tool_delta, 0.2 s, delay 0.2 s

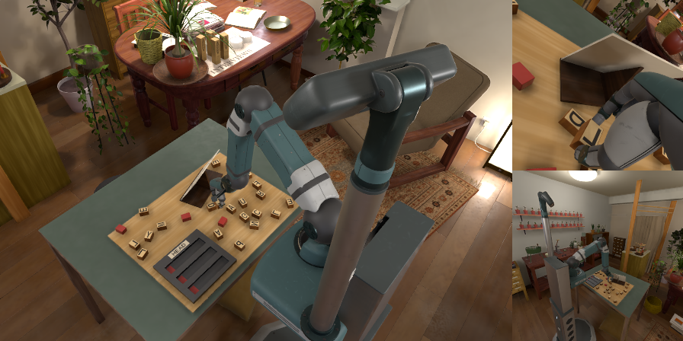R -113 1168 964, -2 100 -6, -53 4 85, 18, tips 15 24 124, 15 71 125, 6 44 69. Base. Camera 1247, 2 72 70, 100 -3 0

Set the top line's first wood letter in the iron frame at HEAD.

R596434509507498475485t500504499i500496499m500500501 B500500500
